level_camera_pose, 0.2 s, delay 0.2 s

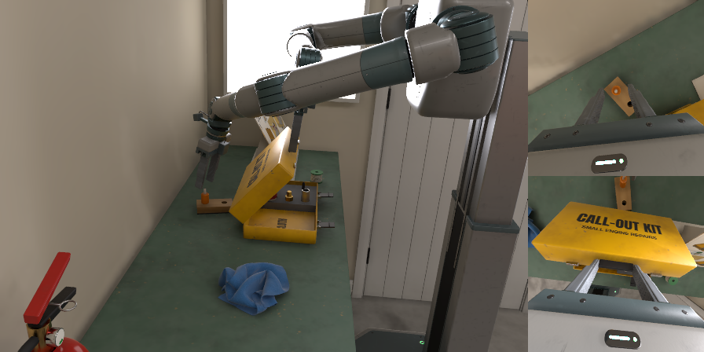R 107 486 1441, -11 99 1, 11 0 99, 80. L -176 632 1464, -24 96 11, 44 0 90, 56. Base. Camera 738, 1 38 92, 100 -3 0
R527622610489599501511500599080 L456658616476596511544500590056 B500500500

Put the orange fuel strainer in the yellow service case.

R527622610489599501511500599070 L456669616476596511544500590042
